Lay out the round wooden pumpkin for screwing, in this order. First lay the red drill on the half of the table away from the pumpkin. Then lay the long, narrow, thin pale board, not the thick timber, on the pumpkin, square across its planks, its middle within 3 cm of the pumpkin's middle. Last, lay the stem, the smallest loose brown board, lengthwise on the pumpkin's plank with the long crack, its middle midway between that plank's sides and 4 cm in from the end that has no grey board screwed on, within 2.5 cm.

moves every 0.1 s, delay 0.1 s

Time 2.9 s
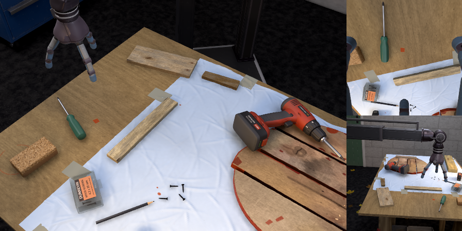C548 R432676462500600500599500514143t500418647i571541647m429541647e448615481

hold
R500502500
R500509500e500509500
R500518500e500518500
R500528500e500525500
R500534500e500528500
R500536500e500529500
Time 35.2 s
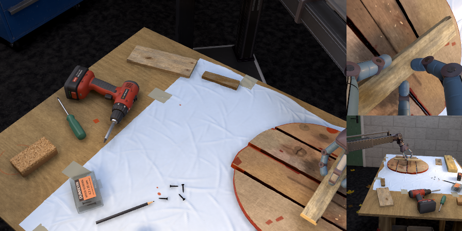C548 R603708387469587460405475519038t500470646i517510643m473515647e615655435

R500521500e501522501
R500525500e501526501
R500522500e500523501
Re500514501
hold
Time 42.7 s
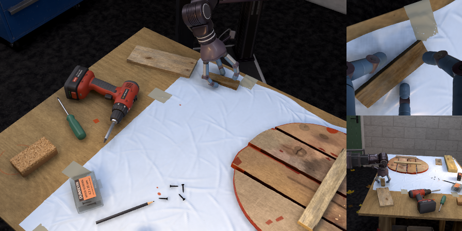C548 R542722496541589480503477403060t500463646i533519646m468520646e526667531

Rt500511500i490494500m510494500
Rt500511500i490494500m510494500
Rt500501500i499500500m501499499
Rt500502498i498499498m505495497
Rt500505497i495497497m509492495
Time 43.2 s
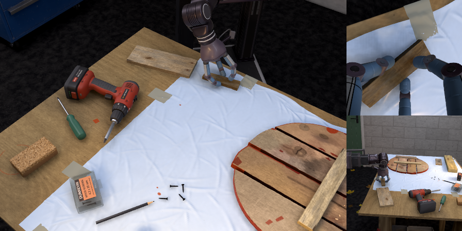C548 R542722495541589480503477403035t500475647i520511647m477515648e526667531

Rt500506497i494497497
Rt500508497i494497497m509492496
Ri496498499m507492497
hold
Rm506491497
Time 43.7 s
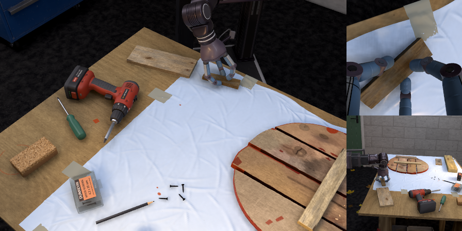C548 R542722495541589480503477403030t500474646i515509643m480515646e526667531

hold
hold
R500496500m506490497e500496500
R500488500e500488500
R500478500e499480500
R500471500e499473500
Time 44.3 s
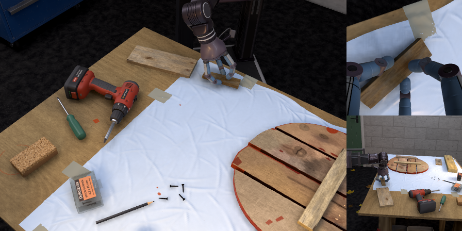C548 R542720495541589480503477403029t500474646i513508643m479514647e526666531

R500470500e499471500
R500474500m506489496e500475500
R500484500e500484500
hold
hold
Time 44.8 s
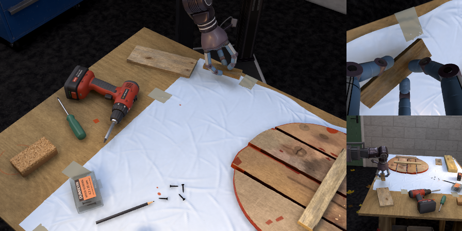C548 R542710495541589480503477403029t500474646i513508643m478513647e526655531

R500500500
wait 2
R502499490500501500500
R503499478500502499500
R506499462500503499500
R507499451500504499500
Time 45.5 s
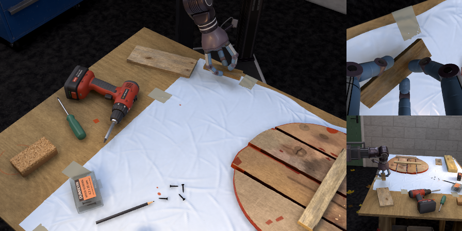C548 R543709493541589480502477403029t500474646i513508643m478513647e526655529

R509499442499504499500
R510499435499505499500
R511499431499506499500
R511499429499506499500
R512498429499506499500
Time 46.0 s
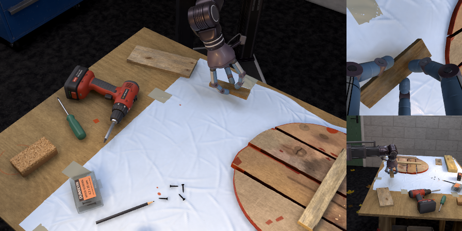C548 R546709469541588477496477403029t500474646i513508643m478513647e528655508

R512498430499506499500
R512498430499506499500
R511498430499506499500
R511498430499506499500
R510498431499506499500
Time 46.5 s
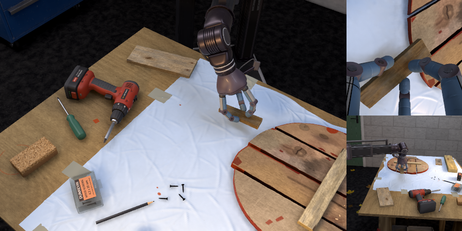C548 R551709440540587473487476404029t500474646i513508643m478513647e532655481

R510498438499505499500
R508498447499504499500
R507498460499503499500
R505499471
R503499483500502500500
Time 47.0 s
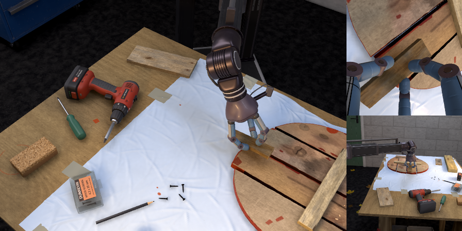C548 R555708415540586469480475405029t500474646i513508643m478513647e535655459

hold
hold
R500500500
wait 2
R500502500
R500509500e499510500
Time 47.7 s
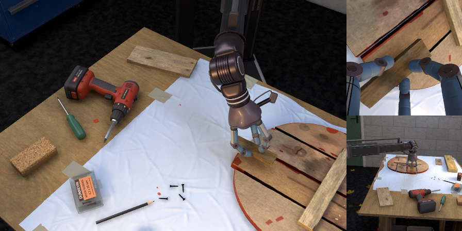C548 R556708411539586468478475406029t500474646i513508643m478513647e536655455

R500518500e499518500
R500525500e500525500
R500526500e499527500
R500521500e499521500
hold
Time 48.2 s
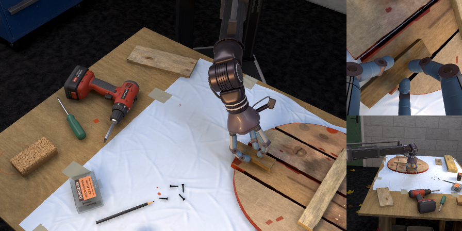C548 R556715411539586468478475406029t500474646i513508643m478513647e536662455

hold
hold
Rt501507498m506493497
Rt500503499m502496499
Rt500499500m499500500
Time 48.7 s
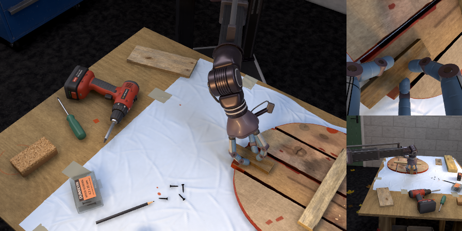C548 R556718411539586468478475406029t500474646i513508643m478513647e536665455

Ri501501500m499500500
Rt500498500i502501500m499500500
Rt500498500i503502500m498501500
Rt500496500i504502501m497502500
Rt500493500i511506502m494503499
